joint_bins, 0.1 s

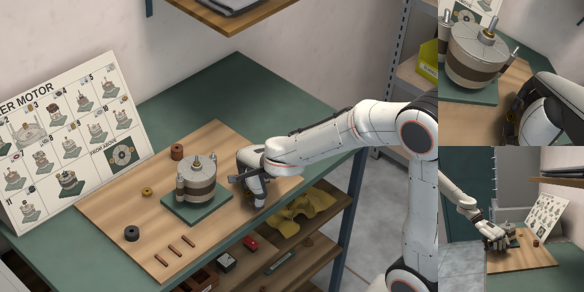R joints 7 5 133 -72 21 83, 554 -107 14, 1 -1 -100, 82 -57 2, 13, tips 24 42 155, 24 91 157, 9 62 105, -14 57 94, -30 55 84. Torso joints 411. Camera -165 944 1325, 46 -59 -67, -78 -63 2

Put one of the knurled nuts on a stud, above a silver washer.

128 128 128 128 128 128 25 128 128 128 128 128 128 128 128 128 128 128 128 128 128 128 128
